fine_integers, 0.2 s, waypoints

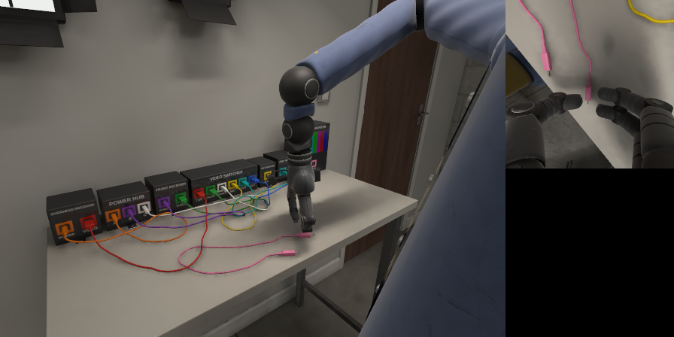R 529 -240 40, -5 -9 -99, 84 -54 0, 22, tips 0 -23 159, 15 21 160, -15 21 160. Base. Camera 82 250 423, 77 -55 -33, -58 -81 0
52862,-23963,3986,27083,14807,-1372,2154,0,-2290,15871,1517,2096,16010,-1517,2133,16005,0,0,0

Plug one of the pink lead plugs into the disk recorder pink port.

52654,-23763,1650,27064,15007,-1333,2191,0,-2255,15790,1517,2119,15994,-1517,2175,15945,14,0,4
